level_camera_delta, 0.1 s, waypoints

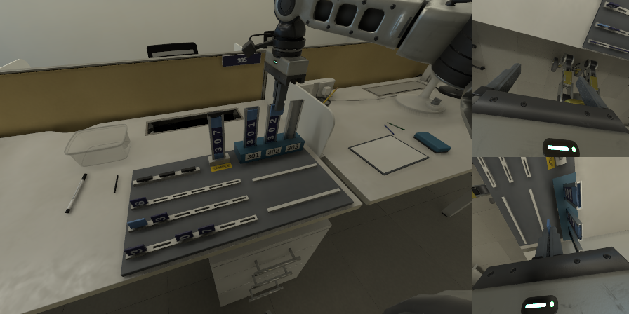R 111 233 463, 0 100 0, -31 0 95, 3. L -379 157 46, 0 100 0, 95 0 31, 110. Base. Head -18 42. Camera 461, 0 67 74, 100 0 0

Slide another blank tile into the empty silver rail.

R538484538501501500497 L500500500 B500500501
